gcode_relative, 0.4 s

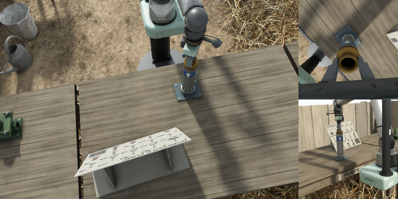R 519 35 266, 0 0 -100, 85 -52 0, 42. Base. Camera 1102 -170 1124, -45 1 -89, 17 98 -8

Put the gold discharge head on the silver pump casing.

G91 G1 X-0.1 Y0.1 Z-1.2 A0.0 B0.0 C-0.2 S53.5
